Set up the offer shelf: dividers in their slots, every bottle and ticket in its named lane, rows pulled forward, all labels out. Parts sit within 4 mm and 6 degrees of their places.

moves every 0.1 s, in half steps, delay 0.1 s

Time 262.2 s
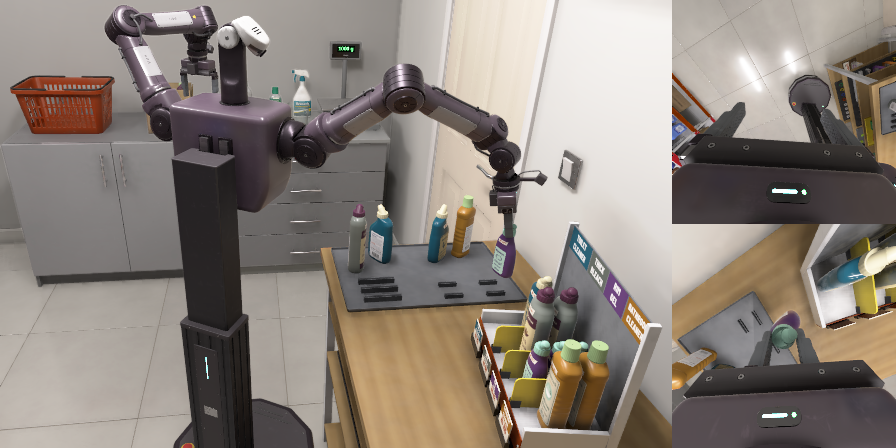C527 R623674581520598493472499404033e541575565 L384627731500600499593499464110e349559661

hold
hold
hold
R488498499500502500500 L495504511
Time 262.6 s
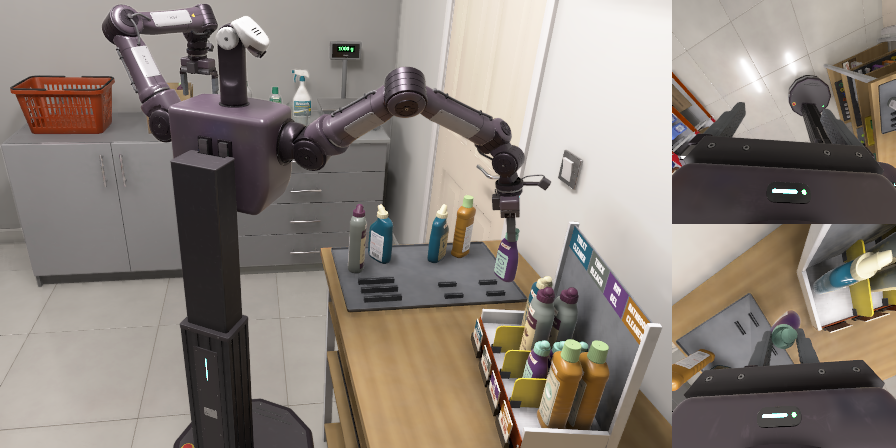C527 R624675576520598495472501404033e541576564 L385624726500600500593500463110e349559660

R480500482500504500500
R469504455500506500500
R458510432500510500500
R453514419500512498500
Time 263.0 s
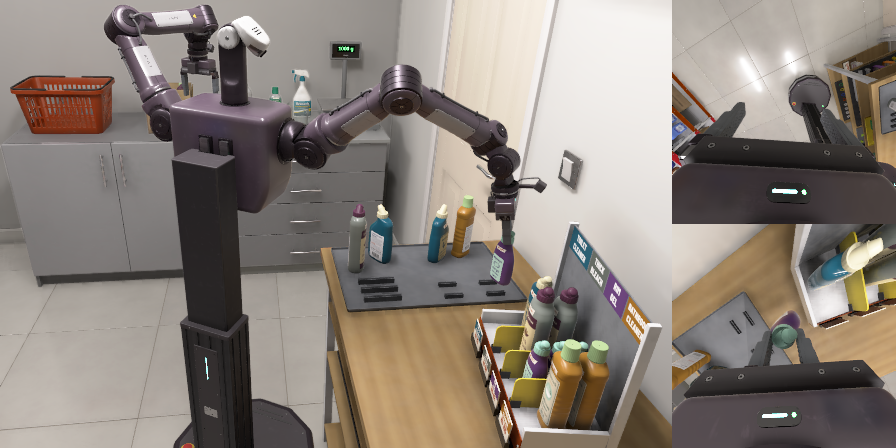C527 R620676572519598493468500405033e538575561 L385625728500600500593500463110e349559660

R447516415500512500500 L495498494
R445516415500514500500
R443516418500514500500
R445514417500514500500
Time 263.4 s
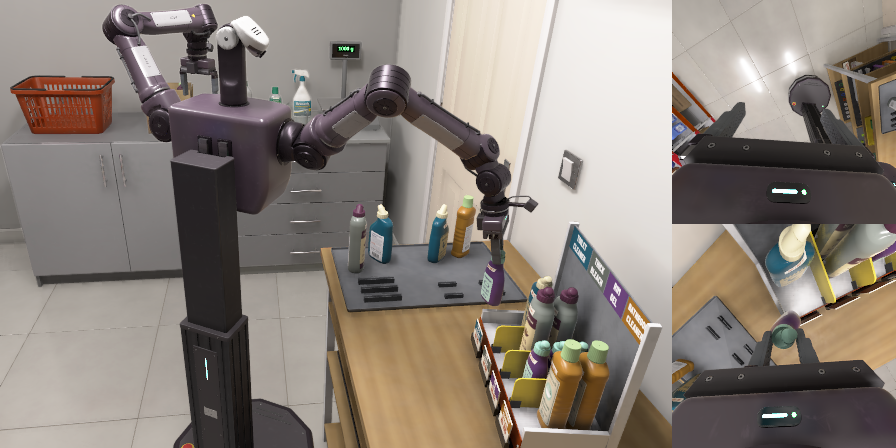C527 R609680552519598492458501409033e530573553 L385625727500600500593500463110e349559660

R448512411498512500500
R454510406498512500500
R461508404500512500500
R471502401500512500500
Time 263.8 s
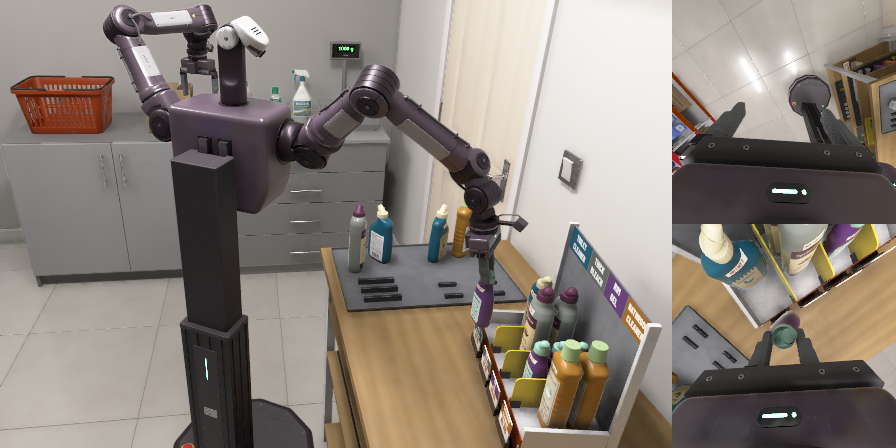C527 R598683533518598490450500413033e522572547 L384625727500600500593500463110e349559660

R479496400500512500500
R489490399500510500500
R495488402500510500500
R502486407498510500500
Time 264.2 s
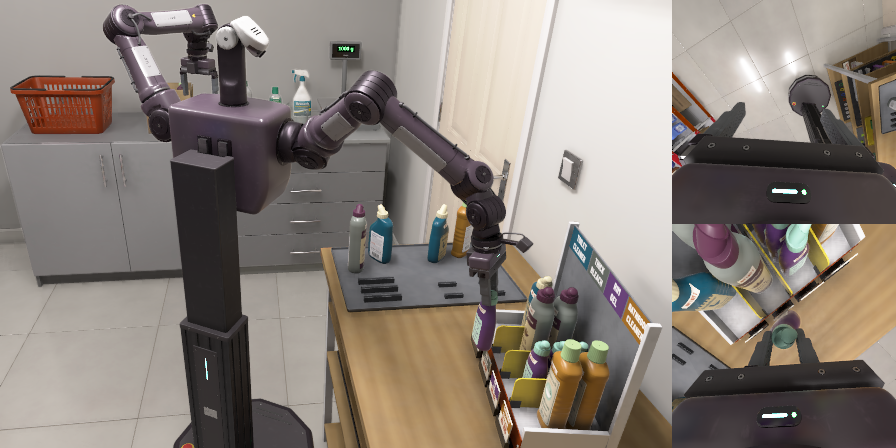C527 R595683511517598489443501418033e520575543 L385625727500600500593500463110e349559661

R505486419498508500500
R506490443
R504492465500502498500
R502494486500502498500
